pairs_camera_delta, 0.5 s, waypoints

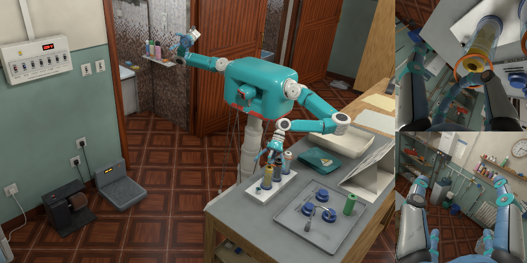R -95 -490 1859, -32 55 -77, -89 10 44, 126, tips 0 -73 123, 72 0 123, 0 72 123, -72 0 123. L 364 168 1642, -34 94 -4, 43 19 88, 0, tips 0 5 111, 76 0 122, 0 -6 111, -76 0 122. Base. Camera 1996, 2 -85 -52

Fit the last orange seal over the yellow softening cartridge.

R: position x=+1 y=-1 z=+0 rotation rx=-0.1 ry=+0.0 rz=+0.1 middle middle_x=+0 middle_y=+0 middle_z=+0 | L: position x=-1 y=+13 z=+7 rotation rx=+0.0 ry=-0.1 rz=+0.0 thumb thumb_x=+0 thumb_y=-8 thumb_z=-6 index index_x=+0 index_y=+0 index_z=+0 middle middle_x=+0 middle_y=+12 middle_z=-10 ring ring_x=+0 ring_y=+0 ring_z=+0
